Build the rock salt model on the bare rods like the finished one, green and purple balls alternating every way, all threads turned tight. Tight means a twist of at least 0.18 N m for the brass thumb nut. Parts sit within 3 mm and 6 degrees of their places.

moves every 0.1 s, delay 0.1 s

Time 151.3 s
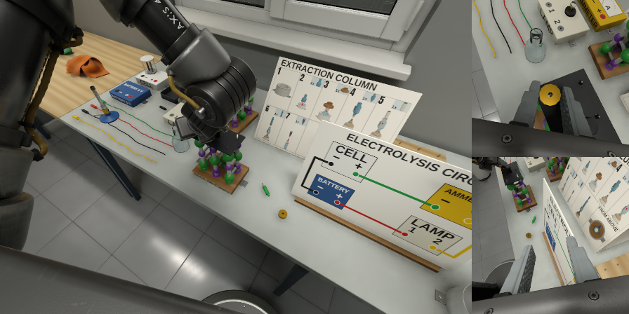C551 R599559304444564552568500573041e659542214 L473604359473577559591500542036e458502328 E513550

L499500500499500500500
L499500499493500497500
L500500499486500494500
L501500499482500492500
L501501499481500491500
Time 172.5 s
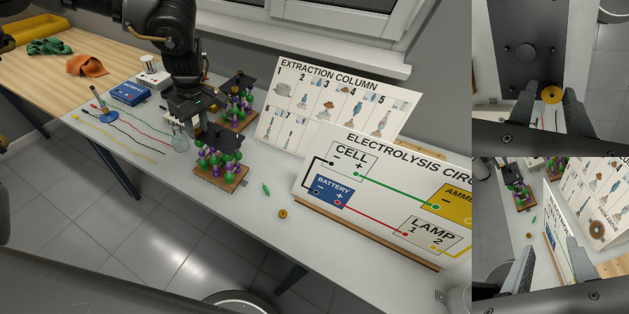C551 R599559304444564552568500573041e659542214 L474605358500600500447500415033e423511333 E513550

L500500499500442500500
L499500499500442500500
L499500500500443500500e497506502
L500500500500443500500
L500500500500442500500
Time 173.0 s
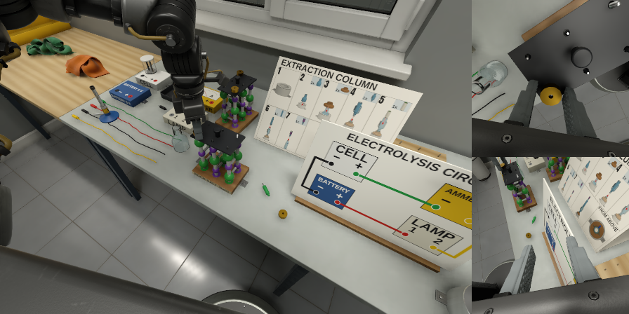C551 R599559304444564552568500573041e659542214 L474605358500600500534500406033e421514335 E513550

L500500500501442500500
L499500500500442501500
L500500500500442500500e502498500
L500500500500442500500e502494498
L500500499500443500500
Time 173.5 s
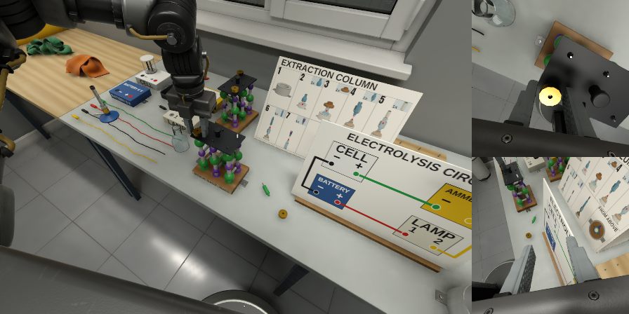C551 R599559304444564552568500573041e659542214 L474605358500600500599500489033e420516335 E513550

L500500499500443500500e500502501
L500500500500442500500e502497499
L500500501500442500500
L500500500500442500500e500503501
L500499500500443500500e500497499
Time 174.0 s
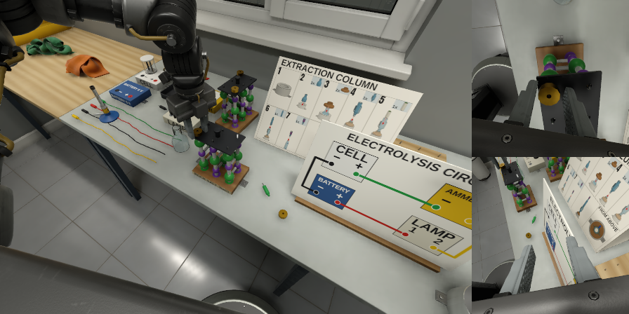C551 R599559304444564552568500573041e659542214 L474605358500600500562500578033e420517336 E513550

L500499500500443500500
L500500499500443500500e500502501
L500501499500442500500e500502501
L499500500500442500500e501497499
L500499500500442500500
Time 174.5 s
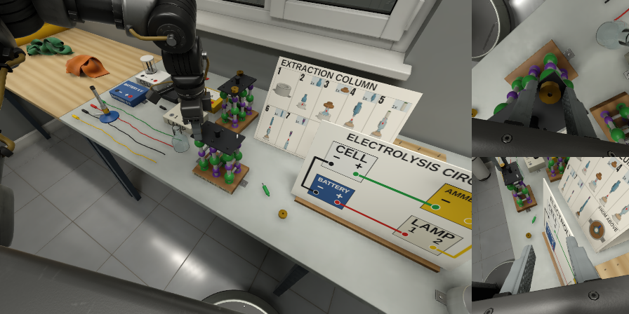C551 R599559304444564552568500573041e659542214 L474605358500600500478500597033e420517336 E513550

L500499500500443500500
L500500500500455500500e499505502
L500501501500476500500
L500500500
hold
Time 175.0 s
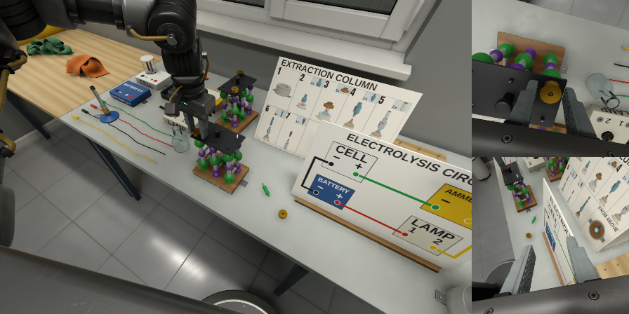C551 R599559304444564552568500573041e659542214 L474606358500600500413500550033e420518336 E513550

L500500499500500500467
L499500500
hold
hold
L500500500
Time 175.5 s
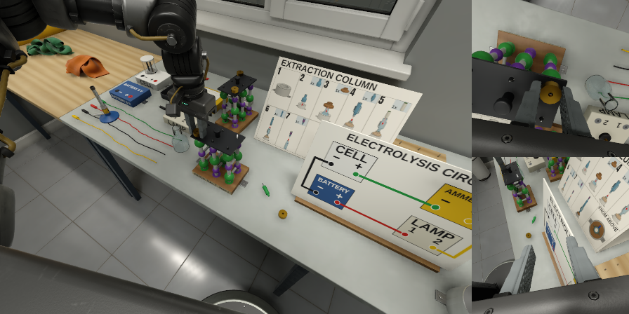C551 R599559304444564552568500573041e659542214 L474605358500600500413500550025e420518336 E513550

hold
L500500500500512500500
L500500500500534500500
L500500500500551500500e502492497
L500500500500556500500
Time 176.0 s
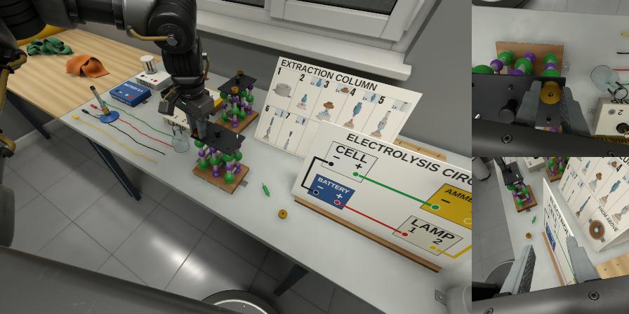C551 R599559304444564552568500573041e659542214 L474605358500600500432500573025e420518336 E513550

L500500500500557500500
L499500501500557500500e503491496
L499500501500558500500
L499500501500558500500
L499500502500557500500e505491497
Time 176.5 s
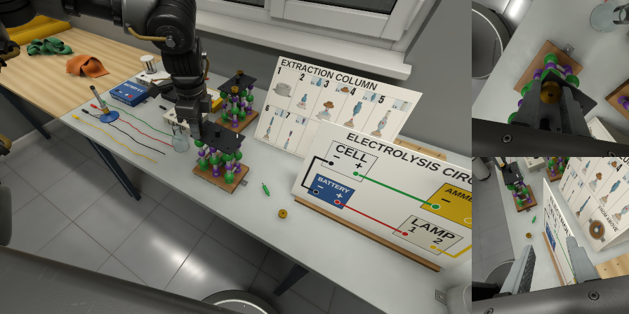C551 R599559304444564552568500573041e659542214 L474605358500600500535500594025e421512334 E513550

L499500502500557500500
L499500502500558500500
L500500502500558500500e501499500
L500500503501558500500
L500500503501558500500
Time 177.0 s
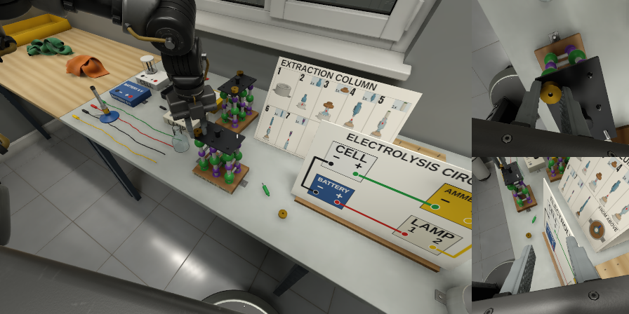C551 R599559304444564552568500573041e659542214 L474606357500600499598500522025e423510333 E513550

L500500503501558500500e500500500
L500500503501557500500
L501499503500558500500
L501499503500557500500e499501500
L501499503500558499500
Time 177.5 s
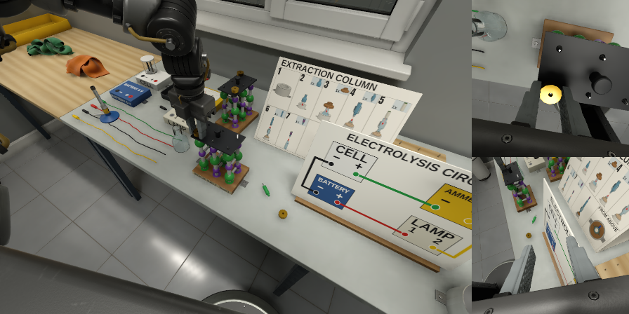C551 R599559304444564552568500573041e659542214 L474606357499600499570500429025e423510333 E513550

L502499502500558499500
L502499502501558499500e498501500
L502499502500558499500
L502499502500558499500
L502499501500558499500e500499500
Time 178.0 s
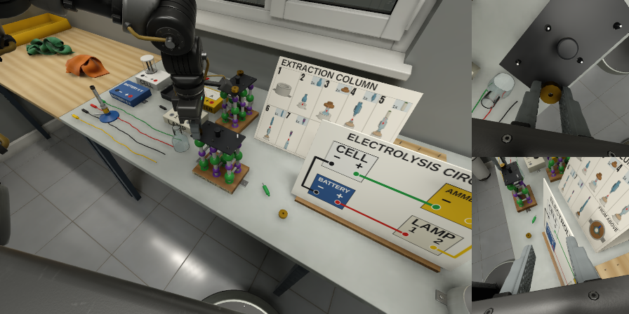C551 R599559304444564552568500573041e659542214 L474605357499600500487500401025e423510333 E513550

L502499501500558499500e498503501
L502499501500557499500
L502499501500546499500
L502499501500524500500
L501499500500508500500
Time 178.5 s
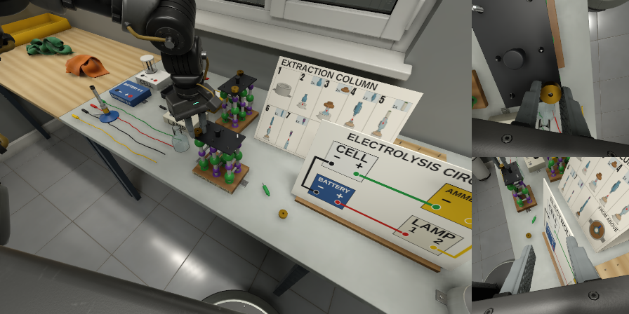C551 R599559304444564552568500573041e659542214 L474605358500600500415500448025e423509333 E513550

hold
hold
L501499500500499500510
L501499500500499500508
hold
hold
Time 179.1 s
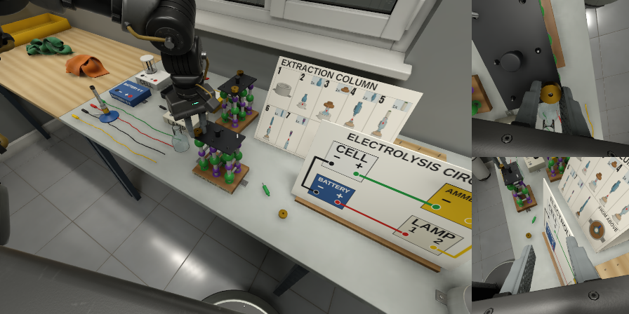C551 R599559304444564552568500573041e659542214 L474605358500600500413500450031e423509333 E513550

L500500500500496500500
L500500500500478500500
L500500500500457500500
L500500500500445500500
L500500500501443500500
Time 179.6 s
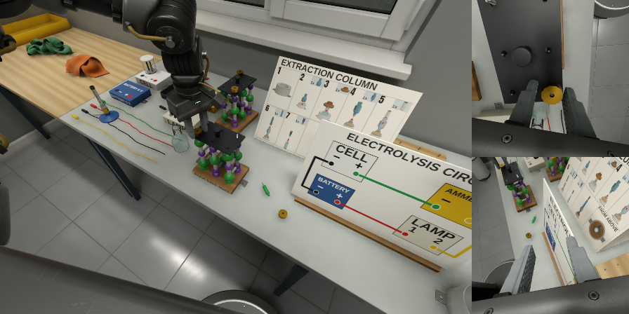C551 R599559304444564552568500573041e659542214 L474605358500600500432500427033e423510333 E513550

L499501500501442500500e496507503
L499500500500442500500
L500500500500443500500
L500500500500443500500
L500500500500442500500e498506502
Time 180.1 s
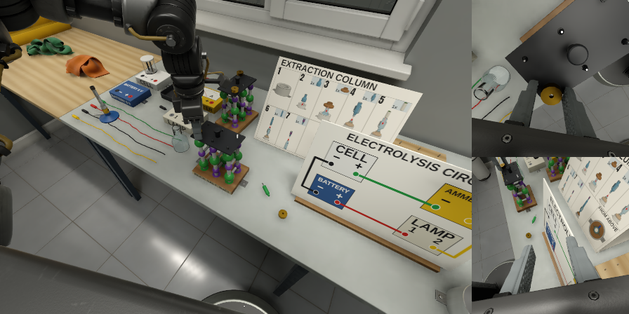C551 R599559304444564552568500573041e659542214 L474605358500600500534500406033e420516335 E513550

L500500500500443500500
L500500499500443500500e501498499
L500500499500442500500
L500499500500442500500e500500500
L500500500500442500500
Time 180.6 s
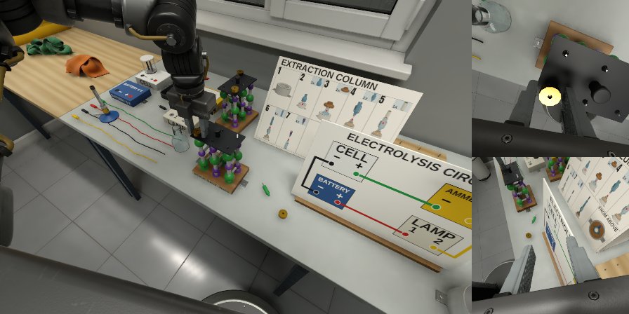C551 R599559304444564552568500573041e659542214 L474605358500600500598500478033e420517336 E513550

L499500500500442500500e502496499
L499500500500442500500
L500499500500442500500
L500500500500442500500e502499500
L500500500500443501500
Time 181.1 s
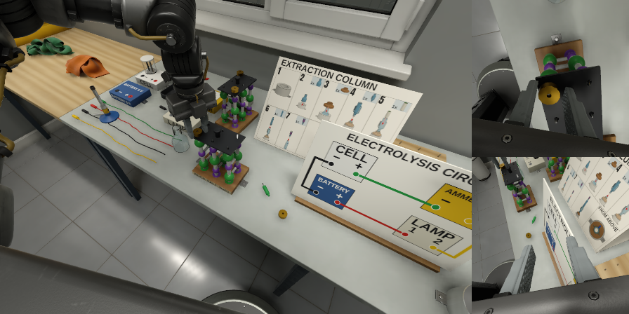C551 R599559304444564552568500573041e659542214 L474605358500600500570500572033e420517336 E513550

L500500500500443501500e501500500
L500500499500443500500e500499499
L500500500500443500500e500496498
L500500500500443500500
L500500500500442500500e498505502
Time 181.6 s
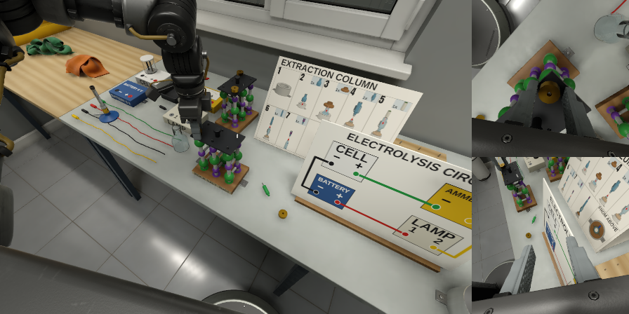C551 R599559304444564552568500573041e659542214 L474605358500600500478500598033e420516335 E513550

L500500500500442500500e499498499
L500500500500446500500
L500500500500464500500e500498499
hold
L499499500
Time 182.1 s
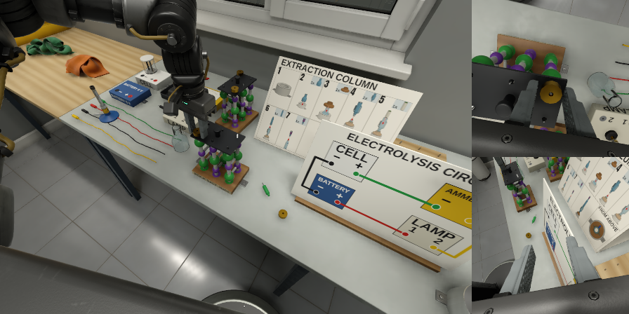C551 R599559304444564552568500573041e659542214 L474605358500600500414500550033e420516335 E513550

L500500499500500500467
hold
L500500500
hold
L500500500500504500500
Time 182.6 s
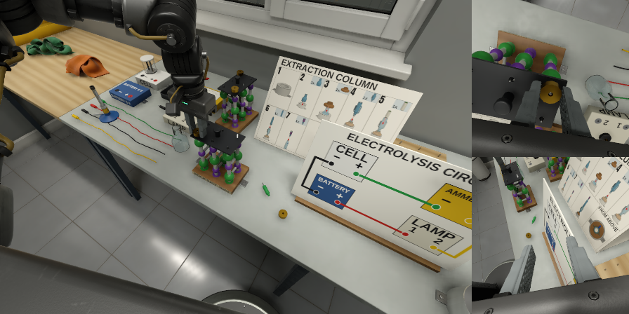C551 R599559304444564552568500573041e659542214 L474605358500600500413500550025e420516335 E513550

L500500500500522500500
L500500500500542500500
L500500500500553500500e503492497
L500500500500556500500
L499500501500556500500
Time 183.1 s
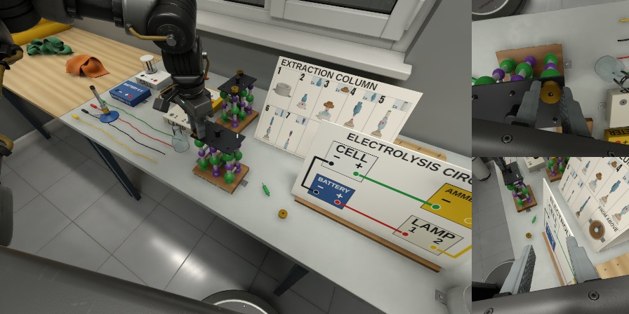C551 R599559304444564552568500573041e659542214 L474605358500600500446500584025e421514335 E513550

L499500501500556500500e503491497
L499500501500555500500
L499500501500556500500
L499500502500556500500
L499500502500556500500e501499499
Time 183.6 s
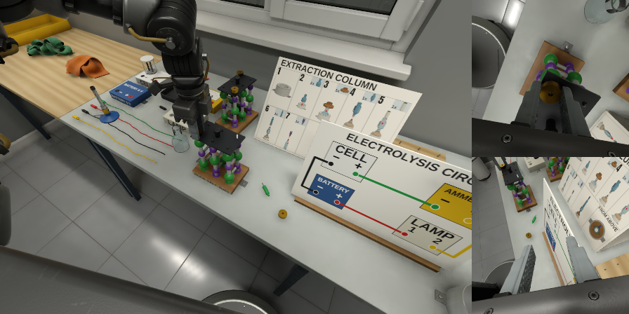C551 R599559304444564552568500573041e659542214 L474606358500600500539500592025e422511334 E513550

L499499502500556500500
L499499502500556500500
L500499503500556500500e501501501
L500499503501556500500
L500499503501556500500
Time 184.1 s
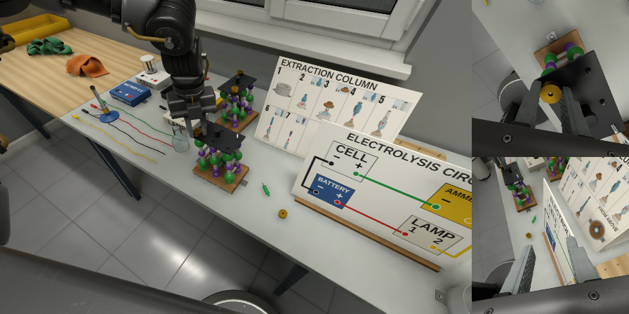C551 R599559304444564552568500573041e659542214 L474605357500600499598500518025e423510333 E513550

L501499503501556500500e500500500
L501499503501555500500
L501499503500555499500
L501499503500556499500e500500500
L501499502500556499500
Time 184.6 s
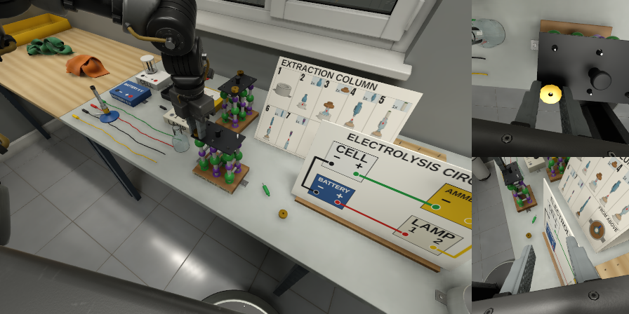C551 R599559304444564552568500573041e659542214 L474605357500600500571500429025e423510333 E513550

L502499502501556499500
L502499502500556499500e499502501
L502499502500556499500
L501499501500556500500
L499499502501556500500e500498499
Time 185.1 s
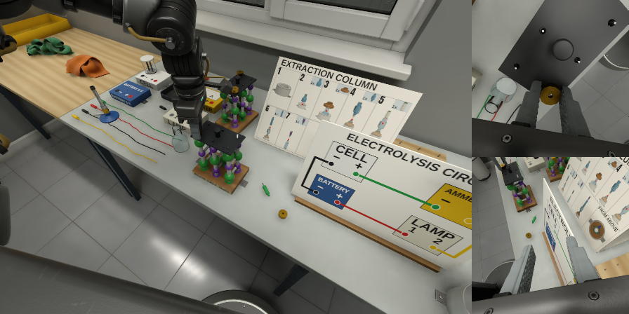C551 R599559304444564552568500573041e659542214 L474605357500600500471500404024e423509333 E513550

L499499502500553500500e497504501
L500499502500535499500
hold
L501499502501504500500
hold
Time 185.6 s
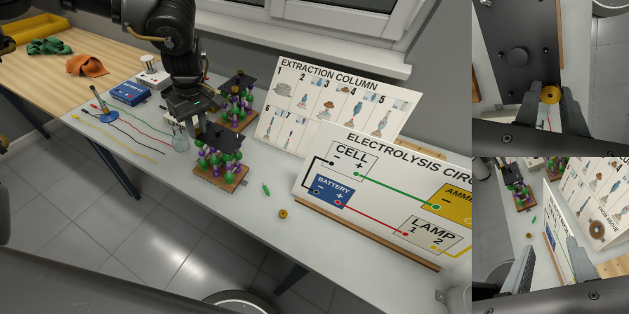C551 R599559304444564552568500573041e659542214 L474605357500600499423500436024e423510333 E513550

hold
L501499501500515500500
L501499501500527500500
L501499501500523500500
hold
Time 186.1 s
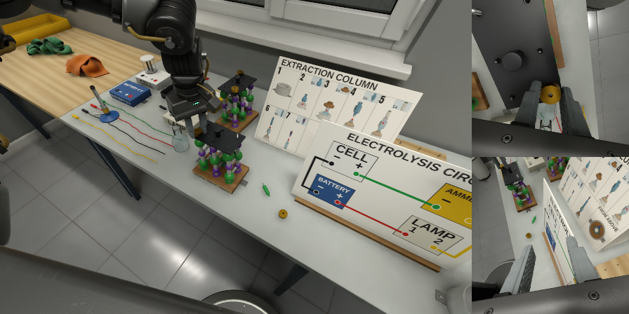C551 R599559304444564552568500573041e659542214 L474605358500600500411500455026e423509333 E513550

L501499501500503499500
hold
hold
L501499501501500500500
hold
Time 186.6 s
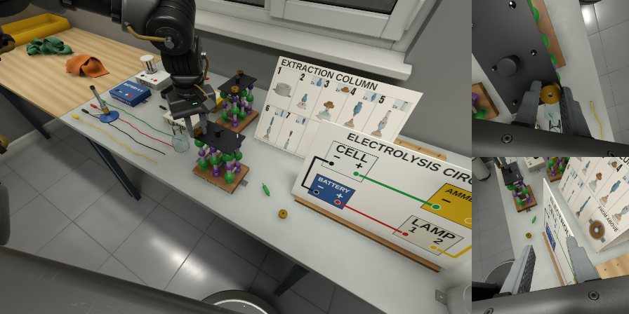C551 R599559304444564552568500573041e659542214 L474605358500600500409500460025e423509333 E513550

hold
L501499501500500500510
L501499501500500500509
hold
L500500500
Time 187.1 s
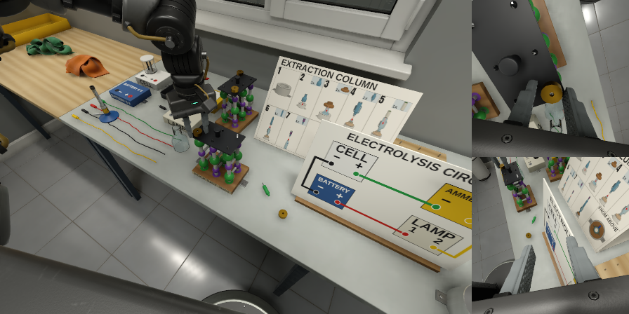C551 R599559304444564552568500573041e659542214 L474605358500600500408500460034e423509333 E513550

L500493500
L499480500
L504469497500492499500
L511465492500478499500
L520471486499464499510
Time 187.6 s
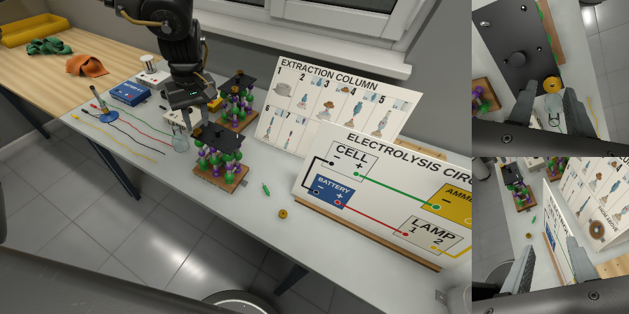C551 R599559304444564552568500573041e659542214 L475596357501600500412501453034e423505330 E513550

L526483483499456499500
L532495480498452499500
L536504477499451499500e522506507
L540513474499450499500e528510509
L544523471500450499500e535516511
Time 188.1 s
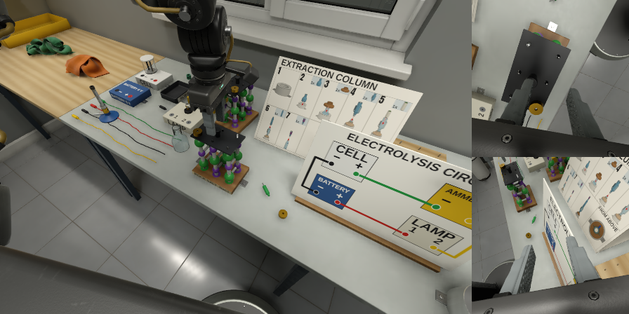C551 R599559304444564552568500573041e659542214 L490592347503600500471501404044e429504331 E513550

L547530470500451498500e541523512
L549535469499450498500e546528512
L547538470499450498500e549532510
L545541471498451499500e550535507
L543543471498451500500e552537502
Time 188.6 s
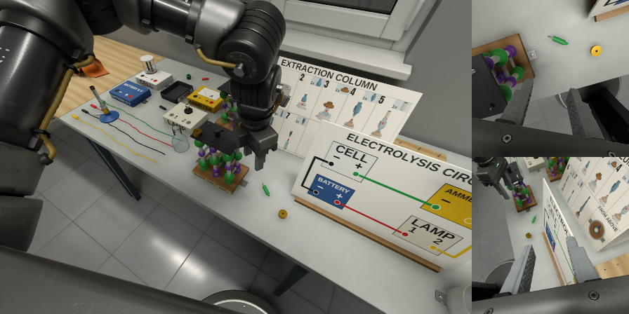C551 R599559304444564552568500573041e659542214 L514608332504600502554499416044e451516336 E513550

L541543470498450501500
L537542471498453502500
L532539475499458502500
L523533482499468502500
L513525489500481501500
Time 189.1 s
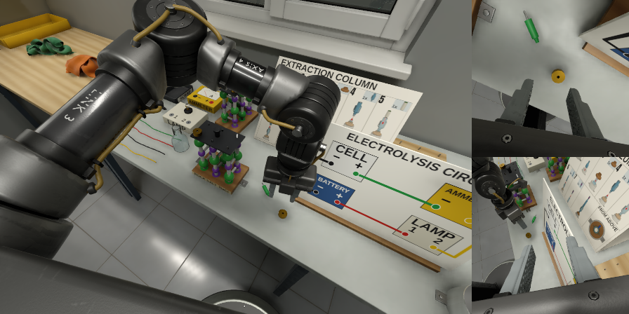C551 R599559304444564552568500573041e659542214 L533630318500600500599500483044e479538334 E513550

L505516496500492500500
L501508499
hold
hold
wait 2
L500508499
